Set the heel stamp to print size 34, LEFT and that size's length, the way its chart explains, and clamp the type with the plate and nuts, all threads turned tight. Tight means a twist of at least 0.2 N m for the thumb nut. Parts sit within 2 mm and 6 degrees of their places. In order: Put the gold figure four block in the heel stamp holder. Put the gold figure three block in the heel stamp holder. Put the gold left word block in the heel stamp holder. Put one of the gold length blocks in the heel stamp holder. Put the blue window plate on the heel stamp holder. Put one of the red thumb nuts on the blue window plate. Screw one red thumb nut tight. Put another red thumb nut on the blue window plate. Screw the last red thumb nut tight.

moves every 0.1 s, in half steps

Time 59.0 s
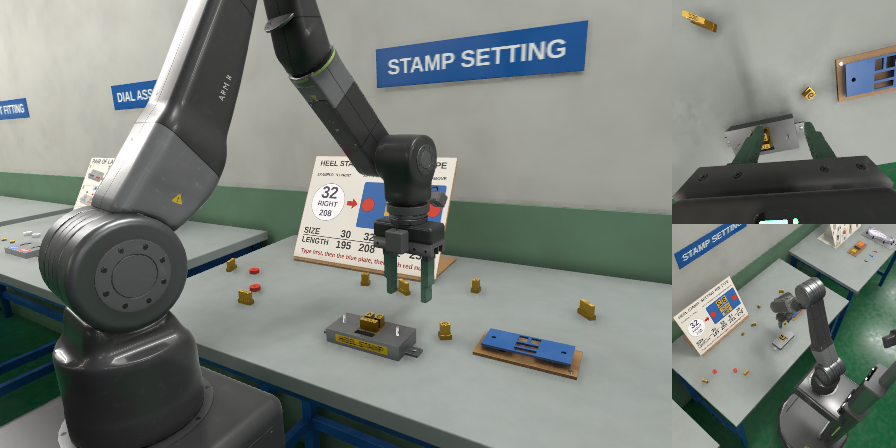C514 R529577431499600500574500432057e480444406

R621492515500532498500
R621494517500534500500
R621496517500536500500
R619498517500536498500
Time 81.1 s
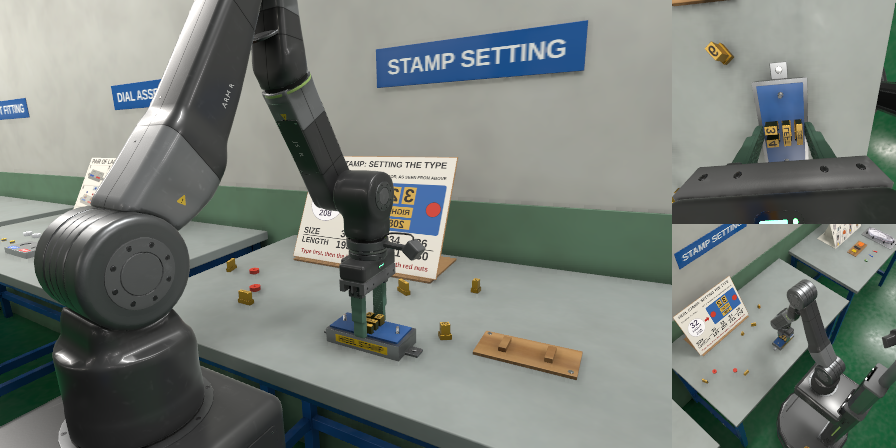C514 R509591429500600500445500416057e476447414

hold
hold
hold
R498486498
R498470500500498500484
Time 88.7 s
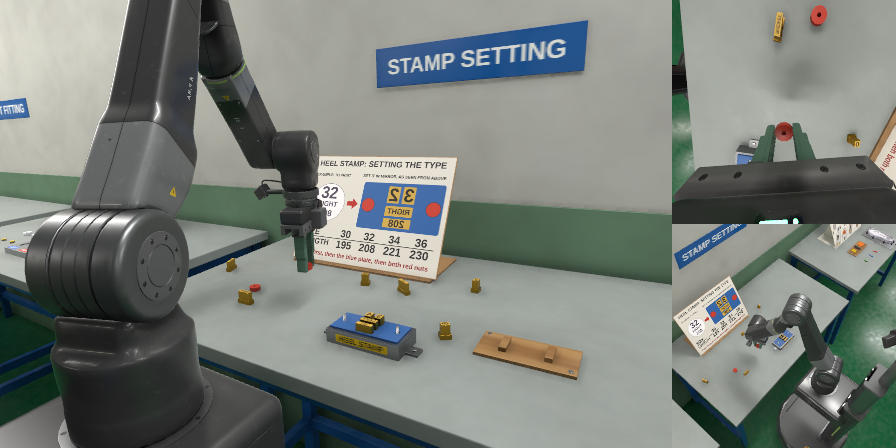C514 R481575462500600500525500597024e452441417

R557502411500444500500
R555506413500450500500
R551510421500460498500
R542514431500468498500
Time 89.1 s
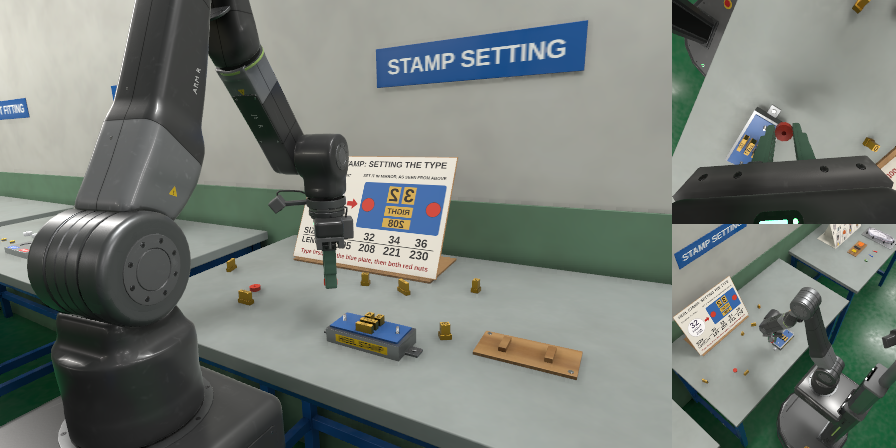C514 R493576443500600501488499599024e459439409

R529522450500476498500
R518530469498486500500
R509530485498494500500
R502522496
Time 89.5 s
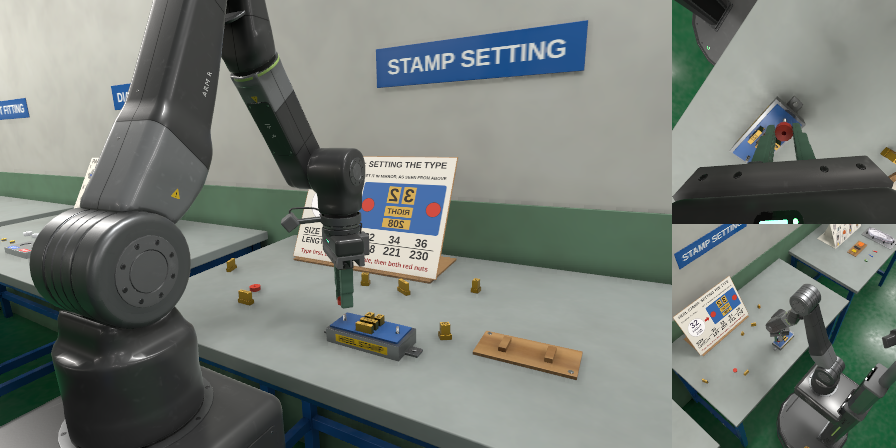C514 R498582436499600500476500597024e465441411

R500510500
hold
hold
R498498498
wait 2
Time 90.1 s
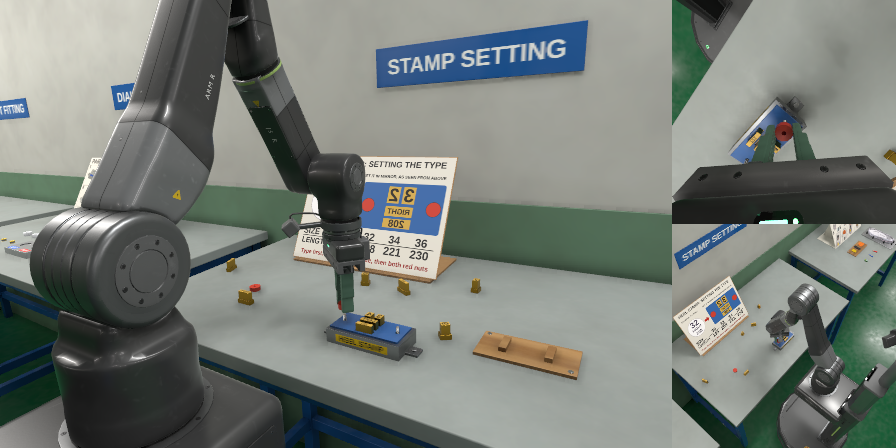C514 R498584436500600500476500597024e465442412

R498500500
hold
hold
R498500498
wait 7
R498500500
R498504500
R498506500
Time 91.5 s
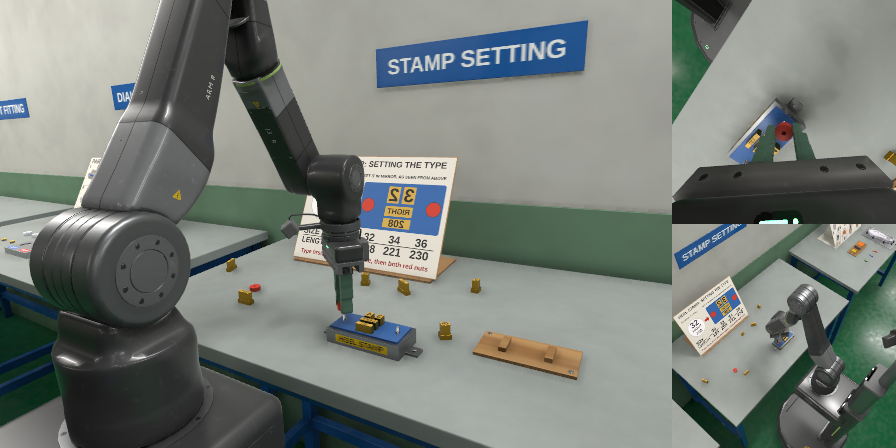C514 R498585436500600500476500597024e465442413

R498508500
R498508498
R498506498
R500506498
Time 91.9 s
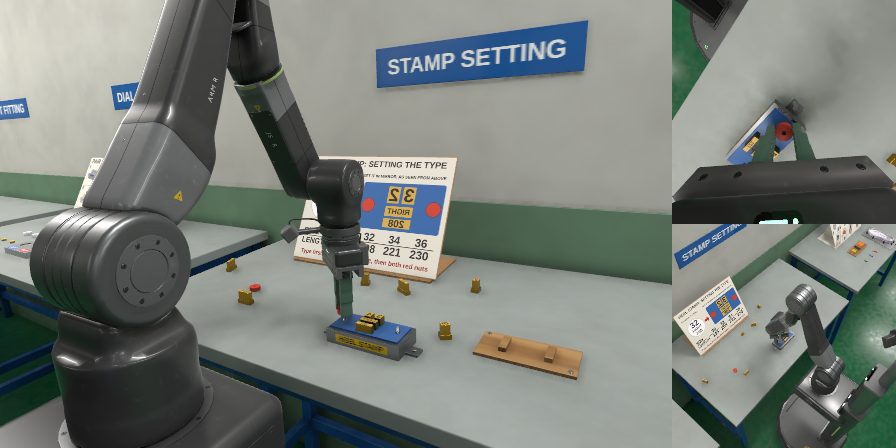C514 R498586436500600500476500597024e466443415

R500508498
R498510498
R498506500
R500504500
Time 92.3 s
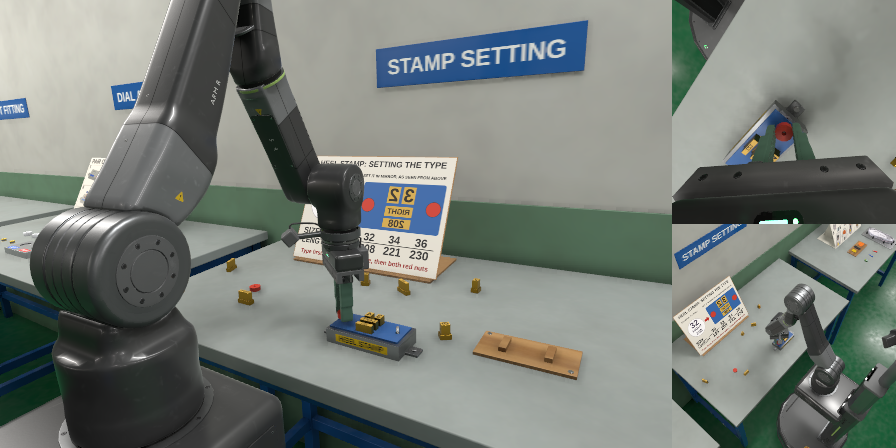C514 R498588436500600500476500597023e467445416

hold
hold
R500502500502530500500
R500502500502562500500
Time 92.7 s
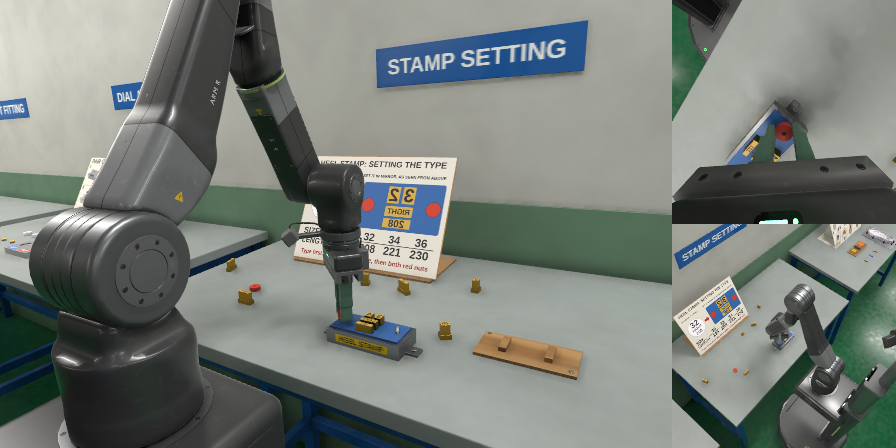C514 R498588436500600500485500599023e467445416

R500502500500586500500
R500502498500602500500
R500502498500610498500
R498502498500610500500
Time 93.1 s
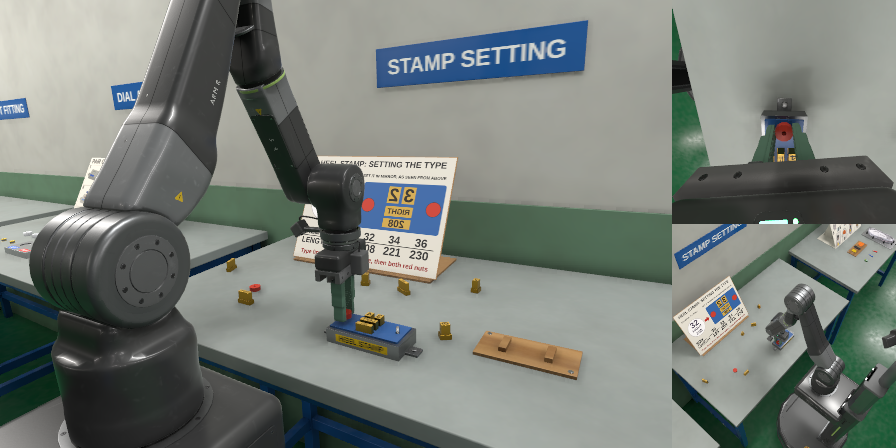C514 R498588436500600500555500584023e467445416

R498502498500610500500
R498502498500610500500
R498502498500610500500
R498502498500610500500
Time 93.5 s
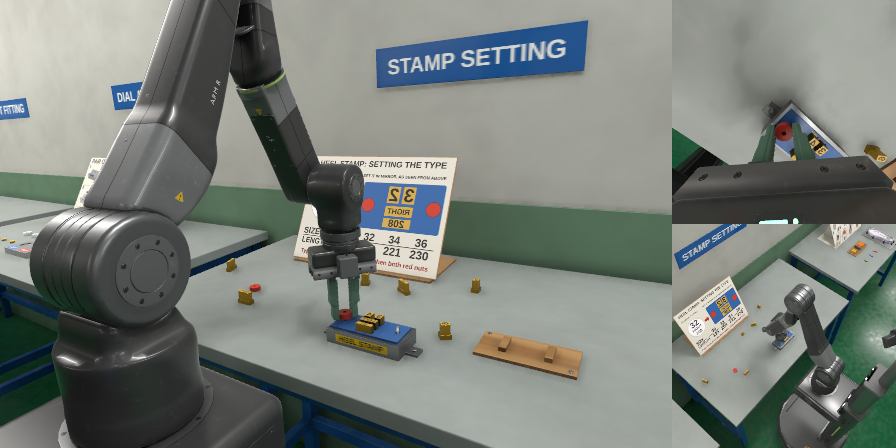C514 R498588436500600500599500516023e467445416

R498502498500610500500
R498502498500610500500
R496502498500610500500
R496502498500612500500
